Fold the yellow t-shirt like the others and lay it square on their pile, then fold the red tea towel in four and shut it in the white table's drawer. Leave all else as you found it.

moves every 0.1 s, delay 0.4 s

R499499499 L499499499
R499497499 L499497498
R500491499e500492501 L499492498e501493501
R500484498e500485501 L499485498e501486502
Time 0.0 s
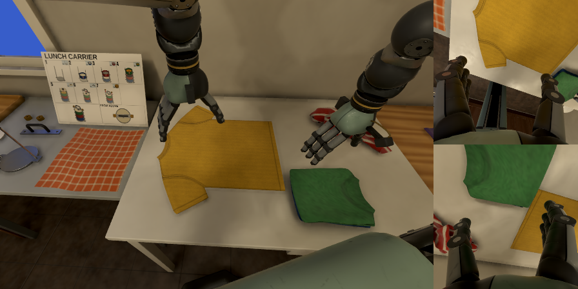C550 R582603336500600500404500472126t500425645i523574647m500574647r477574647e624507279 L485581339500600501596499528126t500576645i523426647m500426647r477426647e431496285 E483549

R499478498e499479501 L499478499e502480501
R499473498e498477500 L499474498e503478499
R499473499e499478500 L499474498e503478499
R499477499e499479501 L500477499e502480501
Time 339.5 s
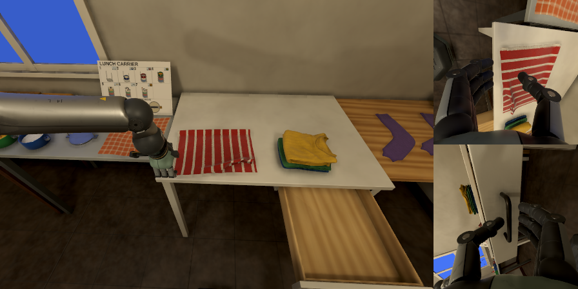C547 R617689255502537593500593463022t500491638i523530647m500531647r477530646e589591162 L457639359500592538505462592044t500532645i523470647m500470647r477470647e392545309 E502547

R502458502494500500500e469498495 L506499500496506501500
R501461504494500501500t500497500e478498497 L506499501496505501500
R501466505495500501500e486499499 L506499501497505502500
R501476507495500500500e494501500 L506499501497505502500
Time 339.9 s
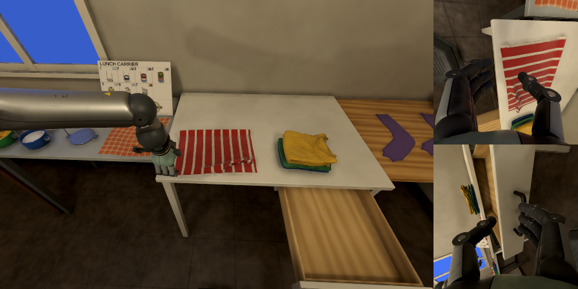C547 R617678254502544590500590456041t500472645i523530647m500531647r477530646e573592157 L460638360501594534514466593044t500532645i523470647m500470647r477470647e395544311 E502547

R500485510496500500500e499504502 L507499501497506501500
R499491517496500500500e500515508 L508499501497506501500
R499493524496500500500e500527516 L507499502497505502500
R498495533496500500500e501537524 L507500502497505502500
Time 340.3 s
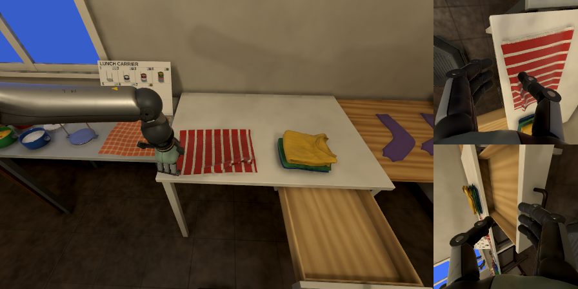C547 R618662256502552586499586448044t500468645i523530647m500531647r477530646e562591156 L462638360501596529522472593044t500532645i523470647m500470647r477470647e398544312 E502547

R498496539495500500500e510534524 L507500501497506502500
R497496545495500501500e522528523 L508500501497506501500
R496495550496500501500 L508499502497506501500
R495496552496500500500 L509499502497507501500
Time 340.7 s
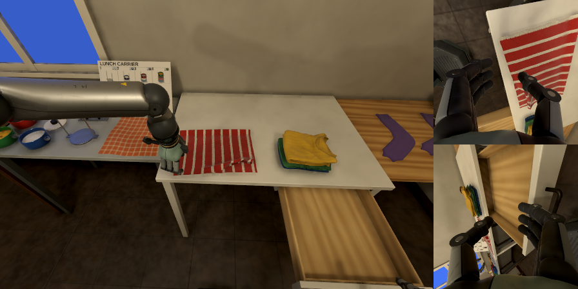C547 R618659265502557582499582443045t500468645i523530647m500531647r477530646e561597159 L466638361501597524531477592044t500532645i523470647m500470647r477470647e402543315 E502547

R494496554496500500500 L510500502497507501500
R493496553495501500500e542519534 L511501502497507500500
R493496552495501500500 L512502503497507500500
R492497547496500500500 L512502503497507501500
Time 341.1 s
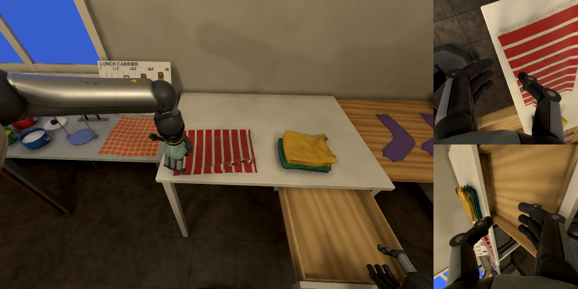C547 R616658286501563578499578437045t500468645i523530647m500531647r477530646e569611169 L469638362501598519540482590044t500532645i523470647m500470647r477470647e407542317 E502547

R492496544496500500500 L512502503497507501500
R491495537495500501500 L513503503497507501500
R490495531495500501500e526506540 L514503503497507500500
R488495524494503502500 L514503503498507500500
